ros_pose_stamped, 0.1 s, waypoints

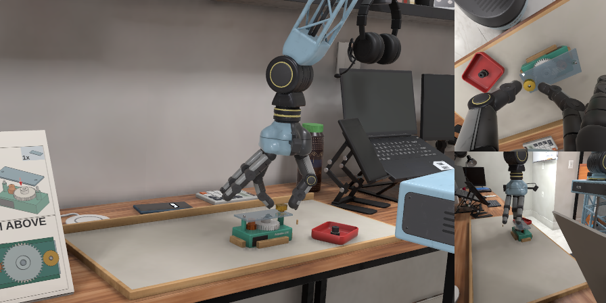R 606 -65 105, 0 0 -100, 64 77 0, 31, tips 0 -29 176, 30 125 157, 0 26 178, -30 124 158. Base. Camera -203 962 422, 68 -71 -16, -72 -70 5
pose: {position: {x: 0.6065, y: -0.0646, z: 0.1051}, orientation: {x: 0.341, y: 0.940, z: 0.001, w: 0.002}}
gripper: {position: 0.0315}
thumb: {thumb_x: 0.0000, thumb_y: -0.0289, thumb_z: 0.1759}
index: {index_x: 0.0303, index_y: 0.1248, index_z: 0.1569}
middle: {middle_x: 0.0000, middle_y: 0.0259, middle_z: 0.1776}
ring: {ring_x: -0.0303, ring_y: 0.1239, ring_z: 0.1577}
base: {forward: 0.0000, left: 0.0000, turn_left: 0.000}

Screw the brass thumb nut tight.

pose: {position: {x: 0.6050, y: -0.0638, z: 0.1051}, orientation: {x: 0.111, y: 0.994, z: 0.001, w: 0.002}}
gripper: {position: 0.0307}
thumb: {thumb_x: 0.0000, thumb_y: -0.0283, thumb_z: 0.1760}
index: {index_x: 0.0303, index_y: 0.1244, index_z: 0.1572}
middle: {middle_x: 0.0000, middle_y: 0.0258, middle_z: 0.1776}
ring: {ring_x: -0.0303, ring_y: 0.1251, ring_z: 0.1566}
base: {forward: -0.0003, left: 0.0000, turn_left: 0.000}
